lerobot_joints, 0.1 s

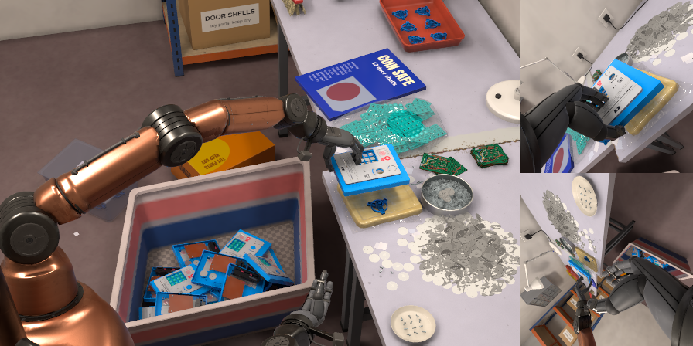R joints 46 73 61 107 -19 -1 107, 573 7 157, 49 79 37, 20 31 -93, 47, tips 12 10 104, 18 69 106, 3 69 105, -10 69 102. L joints 8 64 -35 47 56 32 -56, 715 380 93, 15 -3 -99, -99 -1 -14, 47, tips 12 -10 105, 17 -70 106, 3 -70 105, -11 -70 102. Torso joints 14. Camera 283 -954 1419, 12 71 -70, 98 -19 -2
{"right_j1.pos": 46.4, "right_j2.pos": 72.8, "right_j3.pos": 61.0, "right_j4.pos": 107.2, "right_j5.pos": -19.1, "right_j6.pos": -0.7, "right_j7.pos": 106.6, "right_grip.pos": 58, "right_thumb_x.pos": 12.4, "right_thumb_y.pos": 9.7, "right_thumb_z.pos": 104.4, "right_index_x.pos": 17.6, "right_index_y.pos": 69.1, "right_index_z.pos": 105.8, "right_middle_x.pos": 3.4, "right_middle_y.pos": 68.6, "right_middle_z.pos": 105.0, "right_ring_x.pos": -10.3, "right_ring_y.pos": 69.0, "right_ring_z.pos": 102.2, "left_j1.pos": 8.1, "left_j2.pos": 63.5, "left_j3.pos": -35.0, "left_j4.pos": 47.0, "left_j5.pos": 55.6, "left_j6.pos": 31.9, "left_j7.pos": -56.2, "left_grip.pos": 58, "left_thumb_x.pos": 12.2, "left_thumb_y.pos": -10.3, "left_thumb_z.pos": 104.6, "left_index_x.pos": 17.2, "left_index_y.pos": -70.1, "left_index_z.pos": 105.5, "left_middle_x.pos": 3.1, "left_middle_y.pos": -70.0, "left_middle_z.pos": 105.1, "left_ring_x.pos": -10.7, "left_ring_y.pos": -70.0, "left_ring_z.pos": 101.8, "t1.pos": 14.0}

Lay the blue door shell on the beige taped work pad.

{"right_j1.pos": 46.4, "right_j2.pos": 72.9, "right_j3.pos": 61.0, "right_j4.pos": 107.1, "right_j5.pos": -19.1, "right_j6.pos": -0.6, "right_j7.pos": 106.6, "right_grip.pos": 58, "right_thumb_x.pos": 12.4, "right_thumb_y.pos": 9.8, "right_thumb_z.pos": 104.4, "right_index_x.pos": 17.6, "right_index_y.pos": 69.0, "right_index_z.pos": 105.9, "right_middle_x.pos": 3.4, "right_middle_y.pos": 68.6, "right_middle_z.pos": 105.0, "right_ring_x.pos": -10.3, "right_ring_y.pos": 68.6, "right_ring_z.pos": 101.6, "left_j1.pos": 11.2, "left_j2.pos": 69.0, "left_j3.pos": -37.1, "left_j4.pos": 38.6, "left_j5.pos": 55.1, "left_j6.pos": 32.0, "left_j7.pos": -49.8, "left_grip.pos": 40, "left_thumb_x.pos": 12.0, "left_thumb_y.pos": -32.3, "left_thumb_z.pos": 100.6, "left_index_x.pos": 17.7, "left_index_y.pos": -57.2, "left_index_z.pos": 104.4, "left_middle_x.pos": 3.3, "left_middle_y.pos": -62.5, "left_middle_z.pos": 104.1, "left_ring_x.pos": -10.5, "left_ring_y.pos": -66.7, "left_ring_z.pos": 101.5, "t1.pos": 14.0}
